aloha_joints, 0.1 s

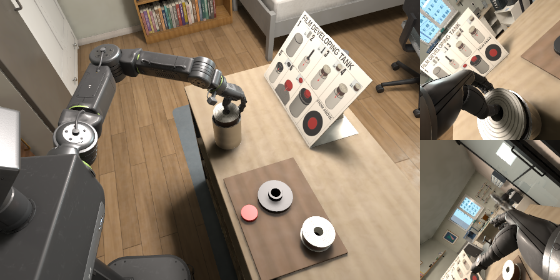R joints 17 25 -5 119 61 -37 75, 550 -130 286, 27 95 14, 96 -27 -1, 81, tips 13 -10 103, 18 89 104, 3 90 105, -11 90 102, -24 88 86. L joints 66 91 -67 110 69 -61 39, 467 461 151, -5 -1 -100, -97 -25 5, 21, tips 12 -22 104, 20 -55 105, 5 -56 105, -8 -36 47, -18 -35 43. Torso joints 698. Base. Camera 447 -227 887, -7 61 -79, 100 -2 -10
[1.149, 1.593, -1.170, 1.924, 1.206, -1.067, 0.683, 0.26, 0.012, -0.022, 0.104, 0.020, -0.055, 0.105, 0.005, -0.056, 0.105, -0.008, -0.036, 0.047, -0.018, -0.035, 0.043, 0.302, 0.445, -0.084, 2.078, 1.070, -0.647, 1.312, 1.00, 0.013, -0.010, 0.103, 0.018, 0.089, 0.104, 0.003, 0.090, 0.105, -0.011, 0.090, 0.102, -0.024, 0.088, 0.086, 0.698, 0.000, 0.000, 0.000]

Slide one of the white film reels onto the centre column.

[1.154, 1.596, -1.164, 1.926, 1.212, -1.074, 0.679, 0.08, 0.012, -0.035, 0.101, 0.019, -0.049, 0.103, 0.005, -0.051, 0.103, -0.008, -0.036, 0.047, -0.018, -0.035, 0.043, 0.302, 0.445, -0.083, 2.079, 1.070, -0.647, 1.313, 1.00, 0.013, -0.010, 0.103, 0.018, 0.089, 0.104, 0.003, 0.090, 0.105, -0.011, 0.090, 0.102, -0.024, 0.088, 0.086, 0.698, 0.000, 0.000, 0.000]
